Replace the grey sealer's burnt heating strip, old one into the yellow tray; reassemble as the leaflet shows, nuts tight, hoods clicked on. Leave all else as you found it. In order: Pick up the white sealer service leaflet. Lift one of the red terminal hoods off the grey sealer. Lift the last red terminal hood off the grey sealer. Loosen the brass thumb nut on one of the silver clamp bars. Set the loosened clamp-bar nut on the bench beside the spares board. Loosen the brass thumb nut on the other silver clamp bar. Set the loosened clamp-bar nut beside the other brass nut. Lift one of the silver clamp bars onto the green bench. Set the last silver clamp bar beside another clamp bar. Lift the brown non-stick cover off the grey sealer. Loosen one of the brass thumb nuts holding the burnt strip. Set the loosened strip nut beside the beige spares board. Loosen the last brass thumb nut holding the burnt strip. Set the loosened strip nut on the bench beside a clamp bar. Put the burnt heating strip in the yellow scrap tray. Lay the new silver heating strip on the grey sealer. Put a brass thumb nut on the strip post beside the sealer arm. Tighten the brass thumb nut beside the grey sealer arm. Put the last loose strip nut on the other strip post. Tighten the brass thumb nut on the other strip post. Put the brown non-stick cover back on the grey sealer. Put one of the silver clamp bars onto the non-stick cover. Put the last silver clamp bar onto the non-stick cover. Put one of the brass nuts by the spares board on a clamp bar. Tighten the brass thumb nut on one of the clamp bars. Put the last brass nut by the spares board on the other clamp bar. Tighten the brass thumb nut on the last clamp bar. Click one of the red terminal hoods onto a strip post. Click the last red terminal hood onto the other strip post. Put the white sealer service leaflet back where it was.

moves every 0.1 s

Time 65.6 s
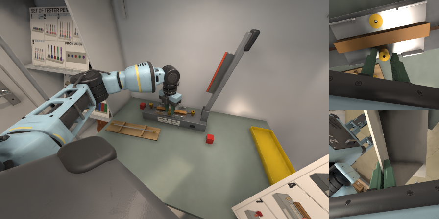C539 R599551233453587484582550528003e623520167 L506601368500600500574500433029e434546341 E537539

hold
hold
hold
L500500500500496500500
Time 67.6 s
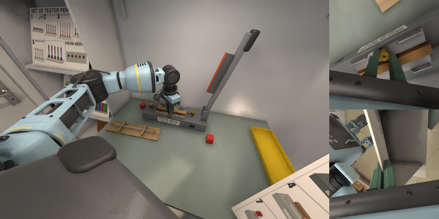C539 R599551233453587484582550528003e623520167 L506601369500600500439500580020e434546341 E537539

L500499500499445500500e500499500
L500499500499445500500
L500499500499444499500
L500499500499444499500e499499500
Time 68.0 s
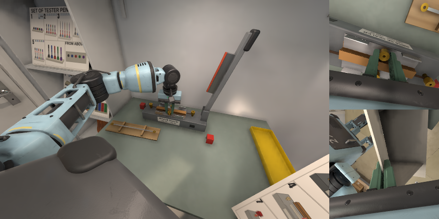C539 R599551233453587484582550528003e622520167 L506601369500600500400500509020e434546341 E537539

L500499500499445499500
L500498500499445499500
L500498500499445499500
L500498500499445500500e498498499
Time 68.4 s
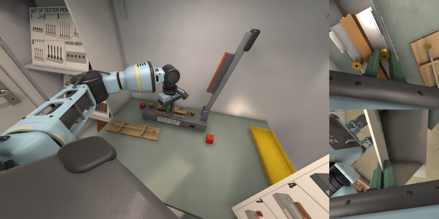C539 R599551233453587484582550528003e622520167 L506600368500600500426500433020e434546341 E537539

L500498500499449500500
L500498500499455500500
L500498500500473500500
hold
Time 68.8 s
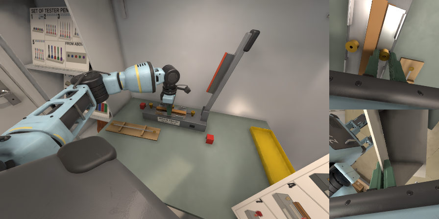C539 R599551233453587484582550528003e623520167 L506601369500600500479500402020e434547341 E537539

hold
L500498500500500500500
L500498500500500500510
L500498500500500500508
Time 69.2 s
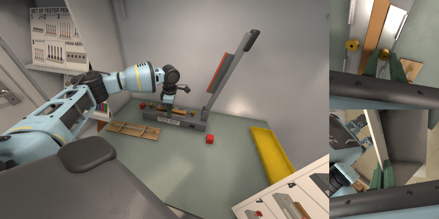C539 R599551233453587484582550528003e623520167 L506600369500600500480500402029e434547341 E537539

hold
hold
L500501500500503500500
L500501500500519500500
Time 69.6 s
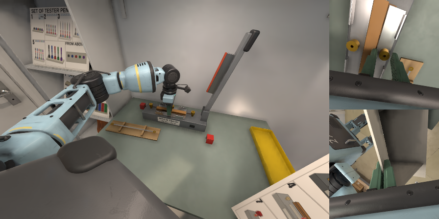C539 R599551233453587484582550528003e623520167 L506600369500600500475500403028e434546341 E537539

L499501499501536500500e499498500
L499501499501548500500
L500500500501553500500
L500500501501555500500e500499500
